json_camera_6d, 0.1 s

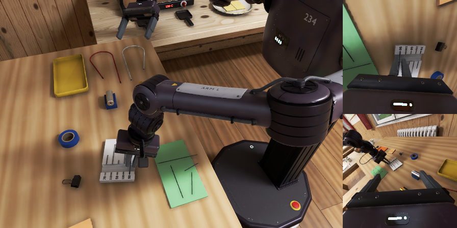R -127 -265 888, -29 92 -25, -86 -14 50, 110. L -118 142 778, -28 65 71, -96 -16 -23, 9. Camera 709, -1 -67 -74
{"right": {"position": [-0.127, -0.265, 0.888], "rotation": [-0.428, -0.360, -0.829, -0.855, -0.135, 0.501], "gripper": 0.110}, "left": {"position": [-0.118, 0.142, 0.778], "rotation": [0.034, 0.741, -0.671, -0.960, -0.163, -0.228], "gripper": 0.009}}

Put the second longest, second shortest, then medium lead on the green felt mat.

{"right": {"position": [-0.128, -0.265, 0.888], "rotation": [-0.428, -0.360, -0.829, -0.855, -0.136, 0.500], "gripper": 0.110}, "left": {"position": [-0.119, 0.145, 0.780], "rotation": [0.038, 0.740, -0.671, -0.960, -0.160, -0.231], "gripper": 0.009}}
